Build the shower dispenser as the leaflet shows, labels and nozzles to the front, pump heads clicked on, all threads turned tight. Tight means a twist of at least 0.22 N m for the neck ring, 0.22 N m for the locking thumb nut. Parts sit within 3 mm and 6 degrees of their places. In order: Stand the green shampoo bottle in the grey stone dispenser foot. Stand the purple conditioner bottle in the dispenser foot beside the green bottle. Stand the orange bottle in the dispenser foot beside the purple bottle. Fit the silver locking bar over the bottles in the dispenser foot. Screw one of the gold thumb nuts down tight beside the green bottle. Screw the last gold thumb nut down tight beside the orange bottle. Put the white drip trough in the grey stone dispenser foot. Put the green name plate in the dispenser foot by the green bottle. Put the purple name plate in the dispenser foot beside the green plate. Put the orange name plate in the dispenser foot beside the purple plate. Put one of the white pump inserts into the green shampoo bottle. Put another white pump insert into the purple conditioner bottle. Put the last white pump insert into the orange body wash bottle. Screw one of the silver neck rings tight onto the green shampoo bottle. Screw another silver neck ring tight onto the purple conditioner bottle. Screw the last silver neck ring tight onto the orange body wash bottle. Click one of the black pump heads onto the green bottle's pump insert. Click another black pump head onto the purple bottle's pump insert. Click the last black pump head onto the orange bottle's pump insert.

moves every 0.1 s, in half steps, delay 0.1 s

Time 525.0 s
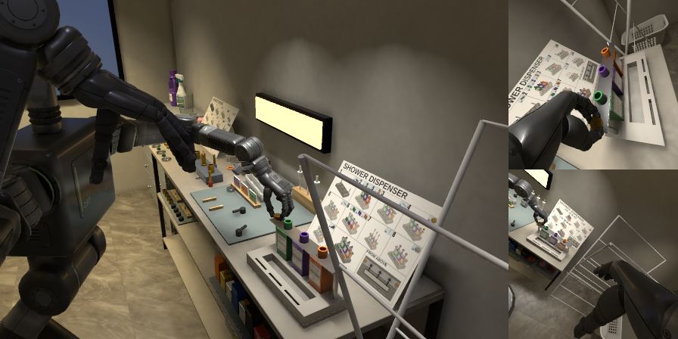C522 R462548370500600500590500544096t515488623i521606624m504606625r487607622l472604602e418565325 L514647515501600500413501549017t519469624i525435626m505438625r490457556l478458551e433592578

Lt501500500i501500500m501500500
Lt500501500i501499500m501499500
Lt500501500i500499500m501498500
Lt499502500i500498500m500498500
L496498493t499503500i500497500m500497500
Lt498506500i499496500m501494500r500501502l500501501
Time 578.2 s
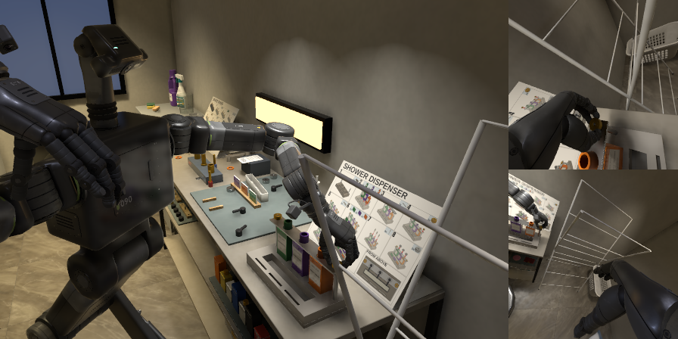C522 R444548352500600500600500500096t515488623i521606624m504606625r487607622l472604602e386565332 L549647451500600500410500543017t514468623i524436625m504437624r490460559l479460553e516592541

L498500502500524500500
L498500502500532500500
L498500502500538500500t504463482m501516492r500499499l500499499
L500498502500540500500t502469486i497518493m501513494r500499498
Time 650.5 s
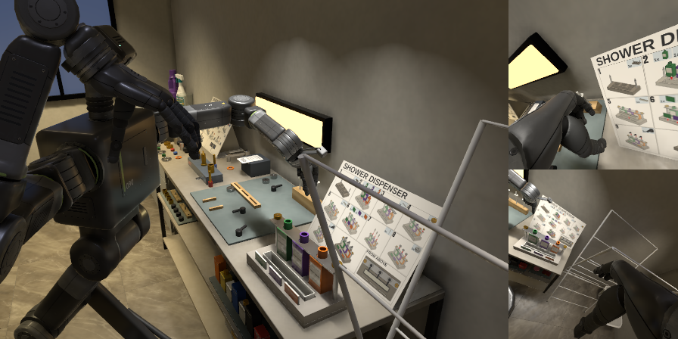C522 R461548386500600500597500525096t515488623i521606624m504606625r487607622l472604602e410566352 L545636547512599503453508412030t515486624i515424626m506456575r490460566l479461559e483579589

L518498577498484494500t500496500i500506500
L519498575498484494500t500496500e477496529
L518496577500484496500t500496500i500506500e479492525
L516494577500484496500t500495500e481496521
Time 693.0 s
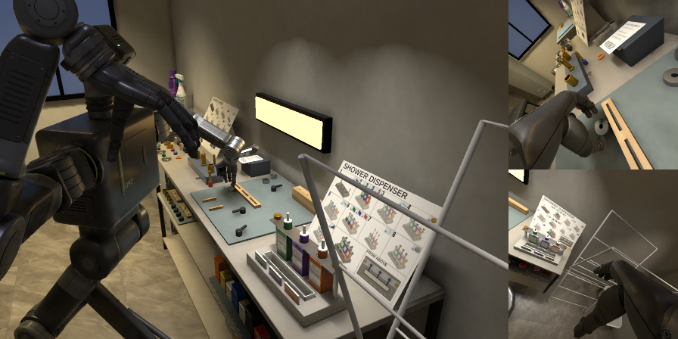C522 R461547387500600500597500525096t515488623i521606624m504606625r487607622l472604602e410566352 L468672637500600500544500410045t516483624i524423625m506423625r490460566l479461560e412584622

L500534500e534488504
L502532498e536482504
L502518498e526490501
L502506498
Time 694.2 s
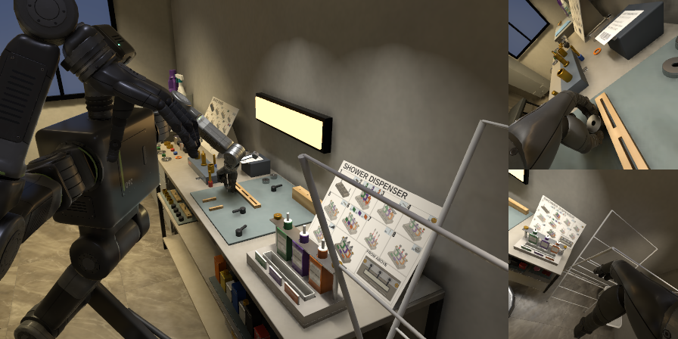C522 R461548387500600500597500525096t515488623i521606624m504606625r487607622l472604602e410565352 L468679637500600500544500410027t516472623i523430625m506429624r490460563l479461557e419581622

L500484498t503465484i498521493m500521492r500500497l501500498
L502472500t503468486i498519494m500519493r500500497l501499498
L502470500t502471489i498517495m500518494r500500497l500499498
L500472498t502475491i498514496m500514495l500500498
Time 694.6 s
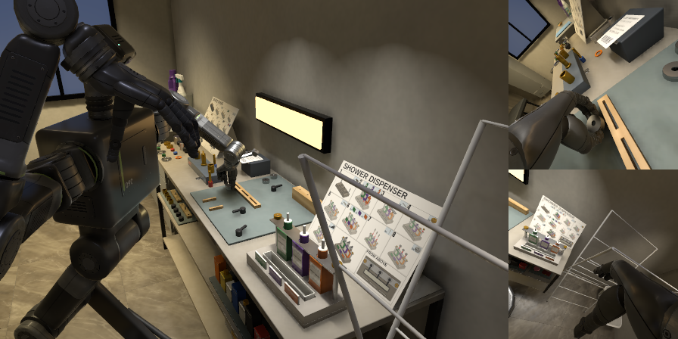C522 R461547387500600500597500525096t515488623i521606624m504606625r487607622l472604602e410565352 L468675637500600500544500410027t516472624i524431625m505430625r491460559l479460554e416581623

L500482498t501479493i498512497m500512496r500499498l500500498
Lt501483495i498510498m500510497l500499498
Lt501485496i498508499m500509498r499499498
Lt501486496i498507498r499499499l500499499
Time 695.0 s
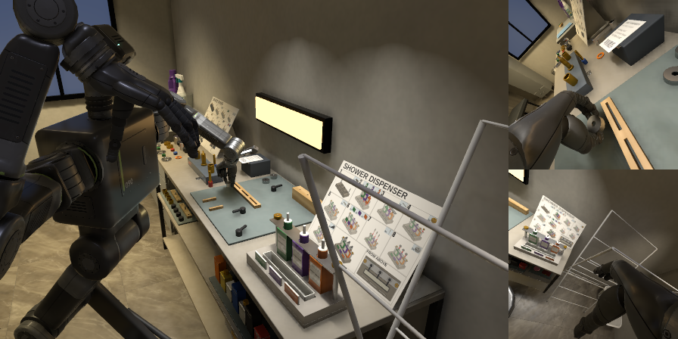C522 R461547387500600500597500525096t515488623i521606624m504606625r487607622l472604602e410565352 L468673637500600500544500410028t516473624i524431625m506430625r490459557l479459552e414581622

L504498496l500499499
L511492476500506500500t501485496m500509497r500498499
L520484451500512500500t501481495i499509498m500510496
L530476425500516500500t501478494i499511498m500512496
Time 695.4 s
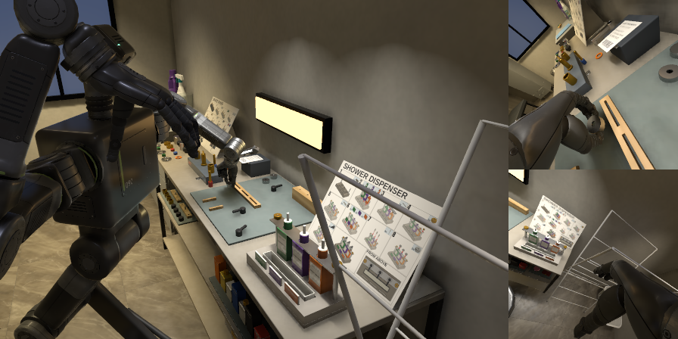C522 R461547387500600500597500525096t515488623i521606624m504606625r487607622l472604602e410565352 L470671632500600500540500408028t516474624i523431625m506430625r490457556l478458551e415581623

L538470410500520500500t501477493
L541470404500522500500
L541468400500524500500t501479493i499510497
L541468400500524502500t501481494i499509497m499511496
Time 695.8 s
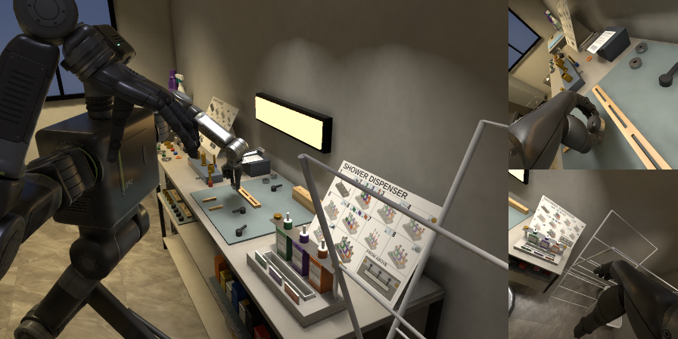C522 R461548387500600500597500525096t515488623i521606624m504606625r487607622l472604602e410565352 L477665613500600500525500403028t515473624i524431625m506430625r490457556l478458551e424581622

L541468400500522502500i499509498m499510497
L541470400500522500500t502482494i499508498
L541470400498522500500t502481494i499509498
L541468402498522500500
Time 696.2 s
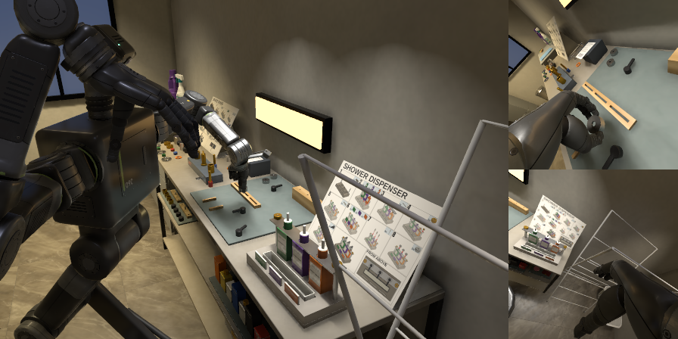C522 R461548387500600500597500525096t515488623i521606624m504606625r487607622l472604602e410565352 L486659591500600500509500400028t516473624i524431625m506430625r490457556l478458551e440581619

L541468400500524500500t501481494m500511496e592490468
L541468400500524500500
L541468402500522500500
L539470402498522500500
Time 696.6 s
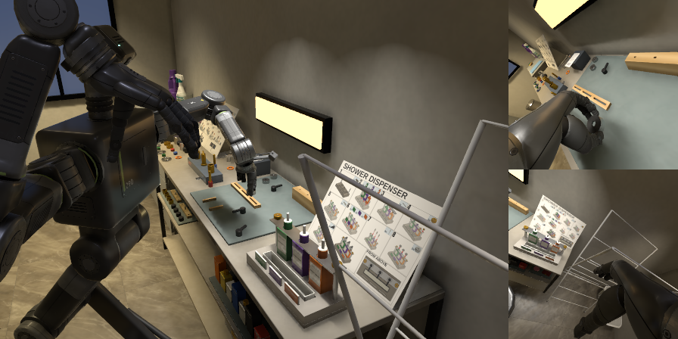C522 R461548386500600500597500525096t515488623i521606624m504606625r487607622l472604602e410566352 L494652570500600500492500400028t516473624i524431625m506430625r490457556l478458551e460579610

L539470402498524500500
L539468402500524500500e579484434
L539468402500522500500e575476427
L539468402498522500500
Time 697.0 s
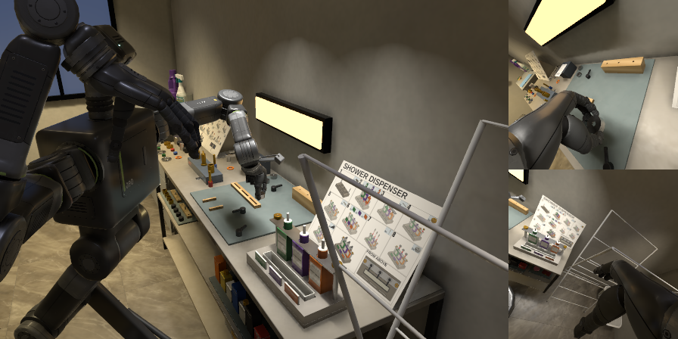C522 R461548386500600500597500525096t515488623i521606624m504606625r487607622l472604602e410566352 L503645549500600500475500403028t516473624i524431625m506430625r490457556l478458551e477575596

L539468404498522500500e558472423
L539468404500524500500e554460414
L539470404500524500500e548454412
L536470406500522500500e536452416
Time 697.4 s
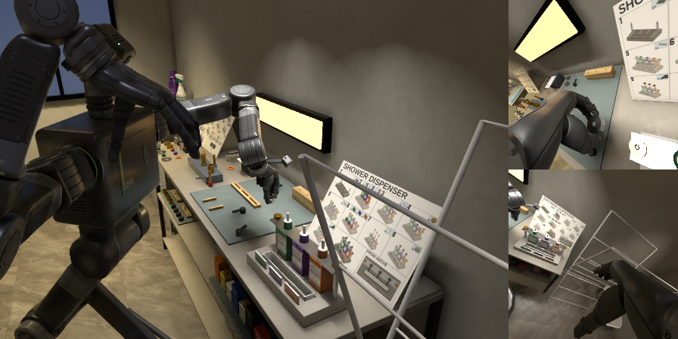C522 R461548386500600500597500525096t515488623i521606624m504606625r487607622l472604602e410566352 L511639528500600500458500409028t516473624i524431625m506430625r490457556l478458551e489568577

L539464404498522498500e528460419
L539468404498522500500e524476423
L536470410498522500500
L527482429498518498500
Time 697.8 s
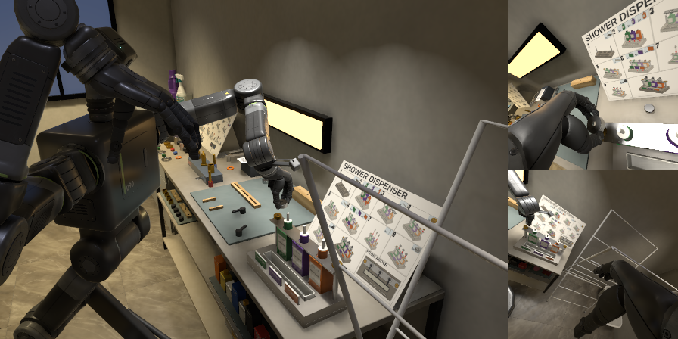C522 R461548386500600500597500525096t515488623i521606624m504606625r487607622l472604602e411566352 L519633507500600500444500417028t516473624i524431625m506430625r490457556l478458551e494562560

L518498453500512498500
L509502478500506500500
L502500494498502500500
hold
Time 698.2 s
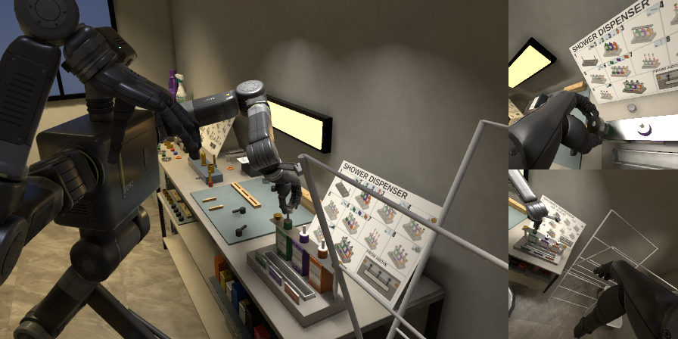C522 R461548386500600500597500525096t515488623i521606624m504606625r487607622l472604602e411566352 L522632500500600500440500420028t516473624i524431625m506430625r490457556l478458551e496562555

hold
L498498504
hold
L498498504
L496498506
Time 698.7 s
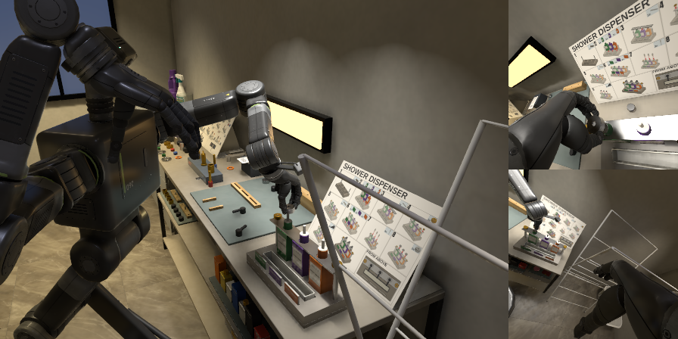C522 R461548386500600500597500525096t515488623i521606624m504606625r487607622l472604602e411566352 L522633500500600499440499420028t516473624i524431625m506430625r490457556l478458551e496562555

L496498508
hold
hold
hold
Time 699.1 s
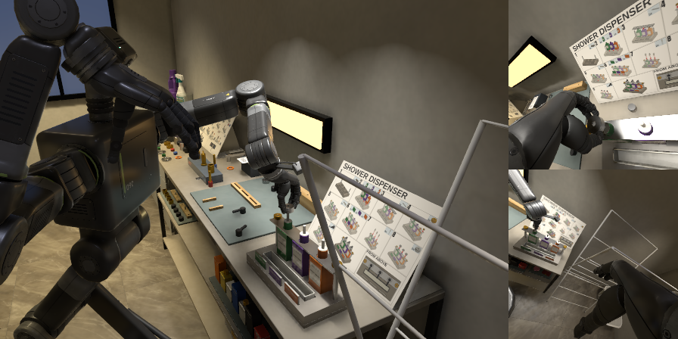C522 R461548386500600500597500525096t515488623i521606624m504606625r487607622l472604602e411566352 L522632501500600499440499420028t516473624i524431625m506430625r490457556l478458551e496562556

Re492494500 L500502502502500502500
L500508504
L500514504
L500516504
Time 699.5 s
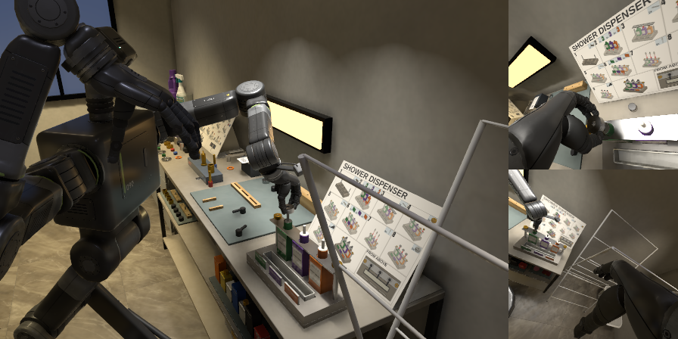C522 R461548386500600500597500525096t515488623i521606624m504606625r487607622l472604602e409565352 L522634501499600500440500420028t516473624i524431625m506430625r490457556l478458551e496563555

L498516502
L498518502
L498518502
L500518502
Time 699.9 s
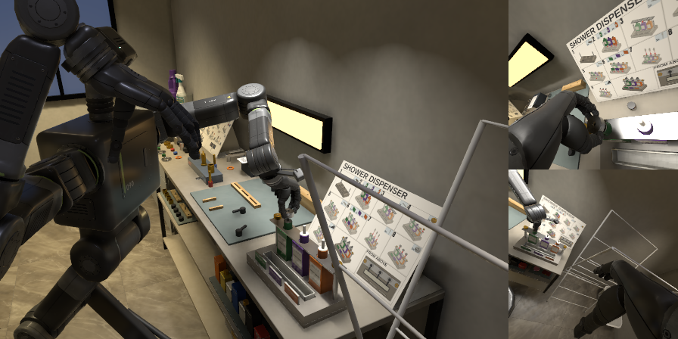C522 R461548386500600500597500525096t515488623i521606624m504606625r487607622l472604602e409565352 L522638501499600500440500420028t516473624i524431625m506430625r490457556l478458551e496566555

L500518502
L498518502
hold
hold
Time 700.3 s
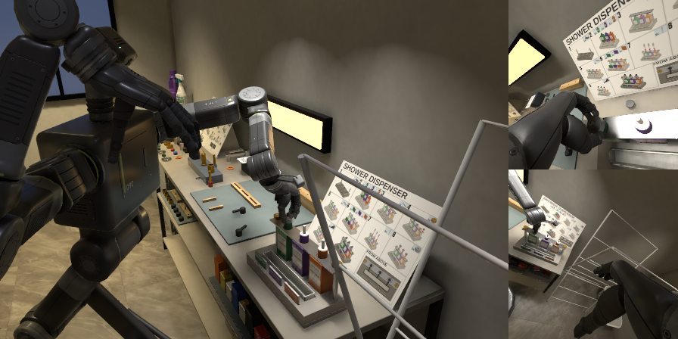C522 R461548386500600500597500525096t515488623i521606624m504606625r487607622l472604602e409565352 L522642501499600500440500420028t516473624i524431625m506430625r490457556l478458551e497568554

hold
L498500504500526500500t501480494i498510498m501512496
L498500504500554500500e493486530
L498500504500580500500
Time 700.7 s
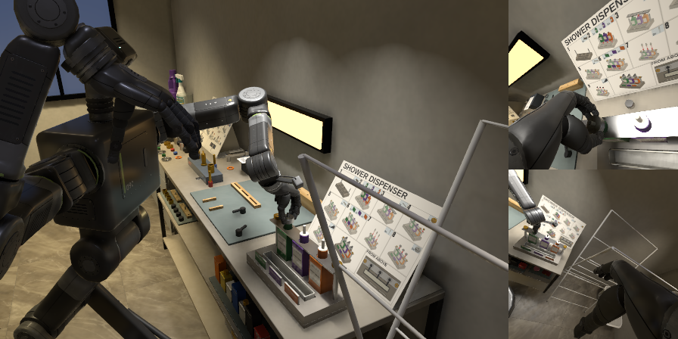C522 R461548386500600500597500525096t515488623i521606624m504606625r487607622l472604602e409565352 L522642501499600501430500429028t516474624i523431625m506430625r490457556l478458551e496566558

L498502504500600500500e474482575
Re500500500 L498502504500610500500
L496500504500612500500t500481494m499511496
L498502504500612502500
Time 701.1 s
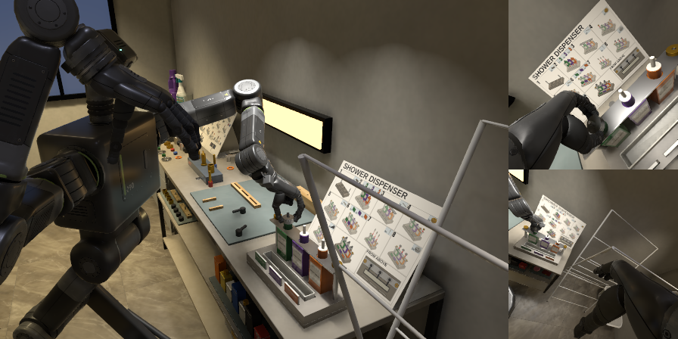C522 R461547386500600500597500525096t515488623i521606624m504606625r487607622l472604602e410565352 L521642502500600502400500493028t516474624i523431625m507430625r490457556l478458551e489563575

L498502504500608500500
L498502504498592500500e466490548
L498502504498574500500
L498502504500566502500e486466507
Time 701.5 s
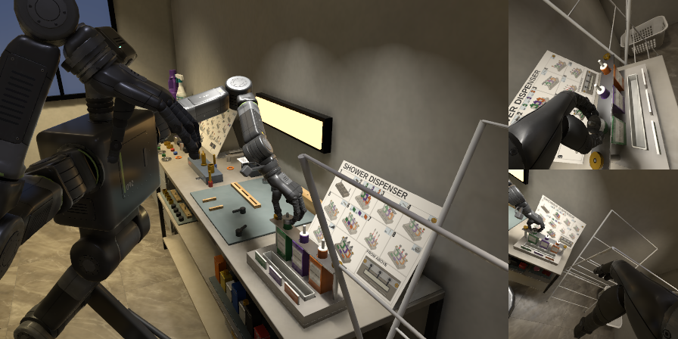C522 R461548386500600500597500525096t515488623i521606624m504606625r487607622l472604602e409565352 L521642502501600502421500561028t516474624i523431625m506431625r490457556l478458551e482561586

L500502504500562502500
L502502504500554502500e498492500
L502502504500548500500e499532516
L500502504500548500500e501560522
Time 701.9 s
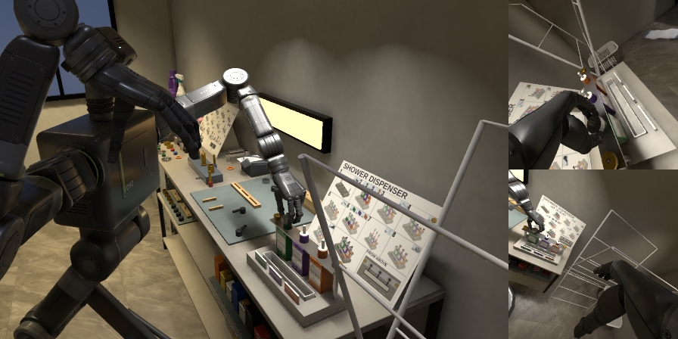C522 R461548386500600500597500525096t515488623i521606624m504606625r487607622l472604602e409565352 L521642502501600501453499588028t516474624i523431625m506431625r490457556l478458551e481560587

L500502504500550502500e503568518
L500502504500560502500e506578510
L500500504500574502500e516582491
L500502504500586502500
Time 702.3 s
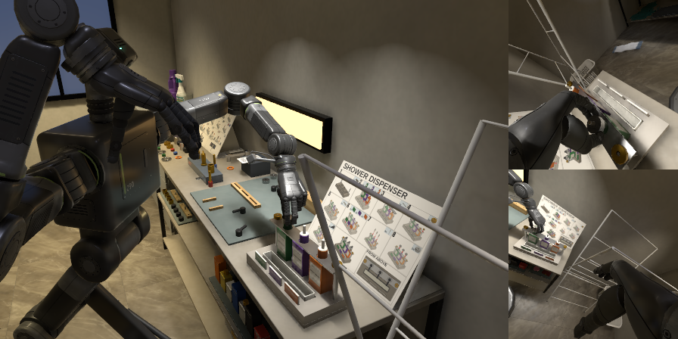C522 R461547386500600500597500525096t515488623i521606624m504606625r487607622l472604602e409565352 L521642502502600501493499600028t516474624i523431625m506430625r490457556l478458551e483575589

L500502502500598502500
L500502502500608502500
L500502502502614502500e548514406
L500502500502614500500t499480494
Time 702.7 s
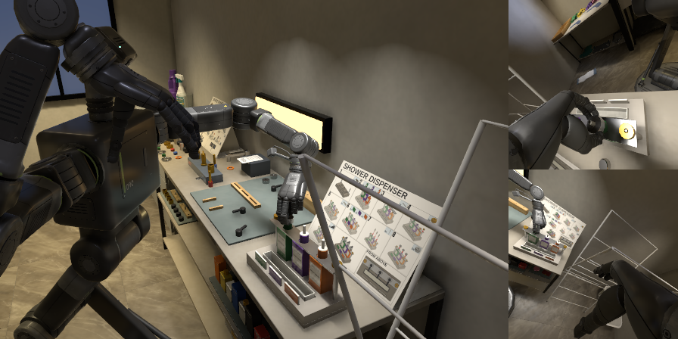C522 R461548386500600500597500525096t515488623i521606624m504606625r487607622l472604602e409565352 L522642502502600499561500579028t516474624i523431625m506431625r490457556l478458551e491582575

L500502500502614500500e539494394
L500502502502602502500t500487497i499506499m500507498
L500498502502570500500t501497500i500501500m500502500
L498498502502538500500t501500500i500499500m500499500e508492466
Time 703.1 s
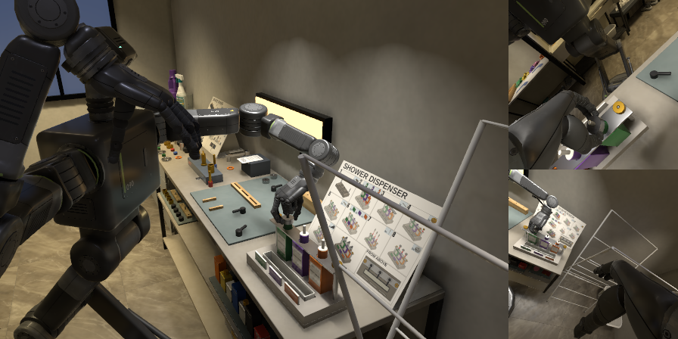C522 R461548386500600500597500525096t515488623i521606624m504606625r487607622l472604602e409565352 L522642502500600498599500516029t515474624i523431625m506430625r490457556l478458551e497581558

Lt500501500i500498500m500498500
Lt500501500i500498500m500498500
Lt500502500i500497500m500498500
Lt500503500i500497500m500497500
